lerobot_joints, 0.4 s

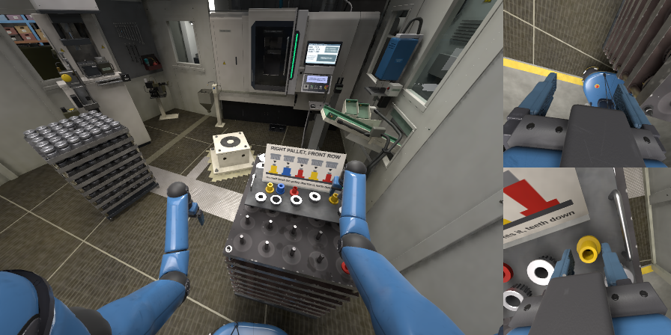R joints 16 41 65 0 -93 1, 690 -393 232, 23 -7 -97, -30 -95 0, 47. L joints 14 18 96 0 -114 -14, 519 323 178, 0 0 -100, 0 -100 0, 94. Torso joints 782. Base. Camera 114 6 911, 74 5 -67, 7 -100 0
{"right_j1.pos": 16.1, "right_j2.pos": 41.4, "right_j3.pos": 65.0, "right_j4.pos": -0.3, "right_j5.pos": -92.8, "right_j6.pos": 1.2, "right_grip.pos": 50, "left_j1.pos": 13.7, "left_j2.pos": 17.8, "left_j3.pos": 95.8, "left_j4.pos": 0.0, "left_j5.pos": -113.6, "left_j6.pos": -13.7, "left_grip.pos": 100, "t1.pos": 782.1, "forward.pos": 0.0, "left.pos": 0.0, "turn_left.pos": 0.0}

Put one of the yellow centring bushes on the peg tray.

{"right_j1.pos": 16.1, "right_j2.pos": 40.8, "right_j3.pos": 62.2, "right_j4.pos": -0.2, "right_j5.pos": -89.4, "right_j6.pos": 0.9, "right_grip.pos": 19, "left_j1.pos": 13.7, "left_j2.pos": 17.8, "left_j3.pos": 95.8, "left_j4.pos": 0.0, "left_j5.pos": -113.6, "left_j6.pos": -13.7, "left_grip.pos": 100, "t1.pos": 782.1, "forward.pos": 0.0, "left.pos": 0.0, "turn_left.pos": 0.0}
